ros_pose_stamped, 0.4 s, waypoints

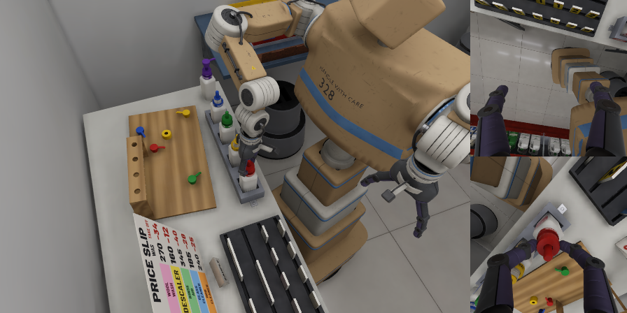R 360 -75 1000, -1 -1 -100, 89 45 -1, 30, tips 0 -24 146, 0 22 146. L 248 291 1205, 0 0 -100, 0 -100 0, 126, tips 0 75 146, 0 -74 147. Base. Camera 717 364 1876, -32 -46 -83, -82 57 0
right_pose: {position: {x: 0.3600, y: -0.0747, z: 0.9998}, orientation: {x: -0.522, y: -0.853, z: 0.004, w: 0.001}}
right_gripper: {position: 0.0298}
right_thumb: {thumb_x: 0.0000, thumb_y: -0.0241, thumb_z: 0.1458}
right_index: {index_x: 0.0000, index_y: 0.0223, index_z: 0.1463}
left_pose: {position: {x: 0.2483, y: 0.2908, z: 1.2051}, orientation: {x: 1.000, y: 0.000, z: 0.000, w: 0.001}}
left_gripper: {position: 0.1261}
left_thumb: {thumb_x: 0.0000, thumb_y: 0.0746, thumb_z: 0.1460}
left_index: {index_x: 0.0000, index_y: -0.0740, index_z: 0.1466}
base: {forward: 0.0000, left: 0.0000, turn_left: 0.000}

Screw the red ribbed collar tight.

right_pose: {position: {x: 0.3600, y: -0.0747, z: 0.9998}, orientation: {x: -0.217, y: -0.976, z: 0.001, w: 0.001}}
right_gripper: {position: 0.0438}
right_thumb: {thumb_x: 0.0000, thumb_y: -0.0319, thumb_z: 0.1459}
right_index: {index_x: 0.0000, index_y: 0.0308, index_z: 0.1465}
left_pose: {position: {x: 0.2481, y: 0.2906, z: 1.2053}, orientation: {x: 1.000, y: 0.000, z: 0.000, w: 0.001}}
base: {forward: -0.0007, left: 0.0005, turn_left: 0.000}
